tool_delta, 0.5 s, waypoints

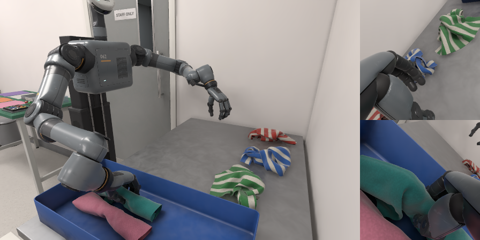R -178 439 508, 11 99 10, 45 -14 88, 0, tips 17 44 120, 24 57 123, 6 55 122, -14 59 121. L 179 291 922, 0 100 0, -63 1 78, 44, tips 17 -16 124, 26 -77 124, 6 -77 125, -15 -77 121. Base. Camera 1260, 0 32 95, 100 0 0

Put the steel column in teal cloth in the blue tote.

R500502499504503501526t500478504i501512502m500512503r500509500 L500501500t500500500i500500500m500500500r500500500
